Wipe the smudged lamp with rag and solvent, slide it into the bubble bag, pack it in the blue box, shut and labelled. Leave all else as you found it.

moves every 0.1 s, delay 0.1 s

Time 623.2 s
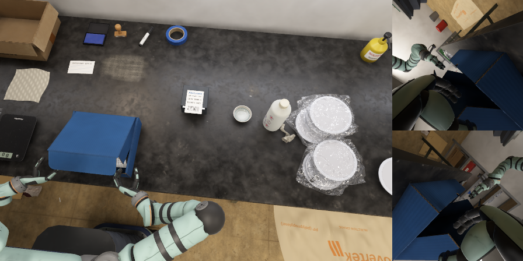C568 R433763311492511599400504492051t513506605i518570606m504567606e508703264 L351764321532509594406494532053t512494605i517428606m504430606e258750247

R536486511491507511500e513490457 L464491517486495495500
R520488512490508512500m500502500 L479493520485493494500
R511490514490508512500i500501500 L490495522485492494500
R507489516490508512500 L496496520485493494500
R506488516490508512500 L499496519485493494500
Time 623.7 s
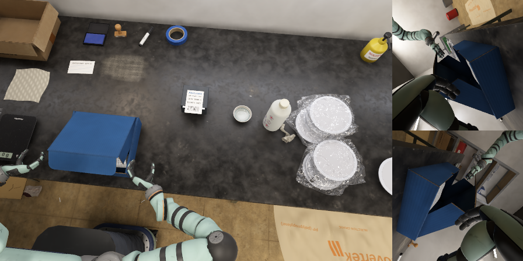C568 R447756317502528596402482507059t513504604i518575605m503575606e515698244 L337761329524533591403512522060t513497605i517425605m504424605e251731248

R506488516491508512500 L502496520485493494500
R505488517491508512500 L504497521485494494500
R505488518490508512500 L504497522485494494500
R504487518490508512500 L503496522484494495500
R504488517490508512500 L503496521484494495500
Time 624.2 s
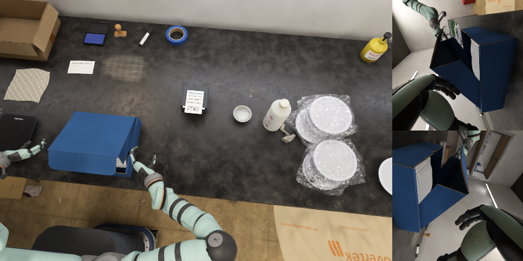C568 R449750326507547588411464527060t513504604i518576605m503575606e514695244 L337761340519556581404528504060t513497605i517425605m504424605e253726260

R503489515490508512500 L503496521485493494500
R500489513491508512500 L503496522485493494500
R497489512491508512500 L503497522485494494500
R494489511490508512500 L503497521485494494500
R490489509490508512500e492488514 L504497521484494495500
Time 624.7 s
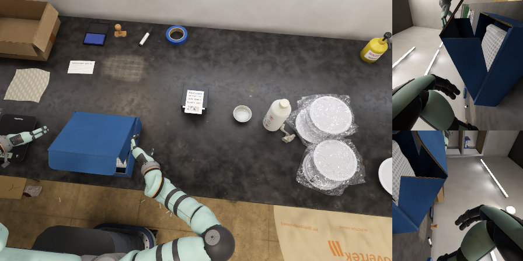C568 R448745334506565576427452548060t513504604i518576605m503575606e513692247 L338760352518575563409537482060t513497605i517425605m504424605e258715273

R486489506491508512500 L504497521484493495500
R482489503491508512500 L505498520485493495500
R478490501490508512500 L508500519485494494500
R477490500490508512500 L511501521485494493500
R477491500490508512500 L513503522485493494500
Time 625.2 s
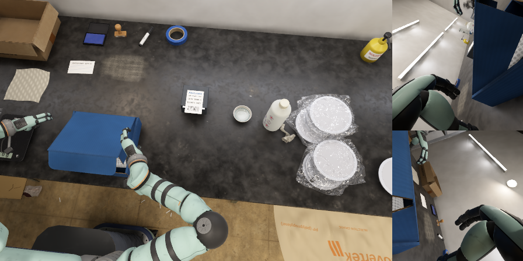C568 R438739335500579561448448567060t513504604i518576605m503575606e508686256 L340760363521589541417538460060t513497605i517425605m504424605e265709284

R477491500490507512500e484486520 L515505522485493494500
R477491500490507512500 L517507521485493494500
R477491499490508512500 L518507520485493494500
R477492498490508512500 L518508520485493495500
R476493498491508511500 L517509519485493495500
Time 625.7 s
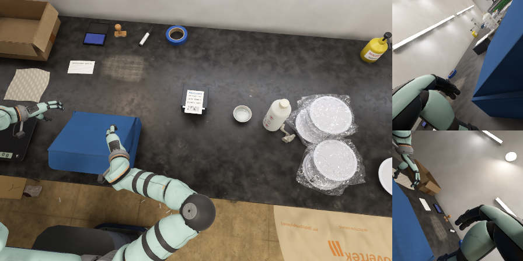C568 R424735334489588546471453583060t513504604i518576605m503575606e500680265 L349764374528595516427532439060t513497605i517425605m504424605e276715296

R475496497491508512500 L516510517485493494500
R469499494490507512500e473491523 L515512514487494495500
R461503490490507512500e467489527 L514515511490495496500
R457508487490508512500 L512520506494497497500
R456510486490508512500 L510525501
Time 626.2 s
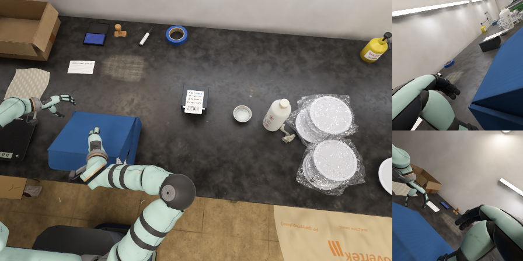C568 R407735331476591532492465593060t513504604i518576605m503575606e487675277 L357771381536593497436522426060t513497605i517425605m504424605e290721305

R456511485491508512500 L508525497
R457511485491507512500 L506521495
R471507489493505509500e469501515 L503513496
R490502495
R500499498
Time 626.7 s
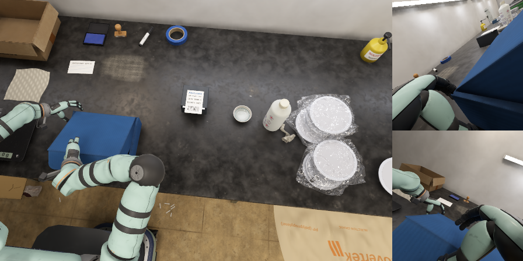C568 R384741324461590521511482598060t513504604i518576605m503575606e468676290 L360783381538593495437522425060t513497605i517425605m504424605e294729306

L502498499
hold
R498507499503500500500 L501500497
R494517498505500499500e485519514 L503500494
R494519498506500499500e485523515 L504501492
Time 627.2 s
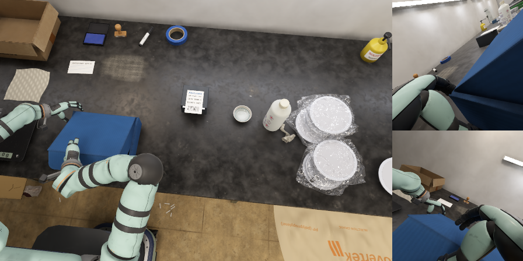C568 R383742323460589522511481597060t513504604i518576605m503575606e466677291 L360783380537593496437522425060t513497605i517425605m504424605e294729305

R496514499507500500500e489522512 L504501492
R499510500508500500500e493523510 L503500494
R501508502509500499500e495528509 L502499497
R501509504511500499500e497533509
R501511505511500499500e499536508
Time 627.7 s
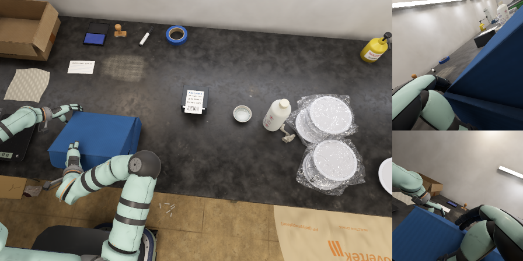C568 R381750324462585536511465593060t513503604i518576605m503575606e463690298 L362784377537593496437522425060t513497605i517425605m504424605e292728305

R502514507508500499500e502535506 L501499499
R503515510505500500500e504531503
R502515511e504530501 Li501500500
R502515508502500500500e504530499
R502516504504500499500t499504501e502533499
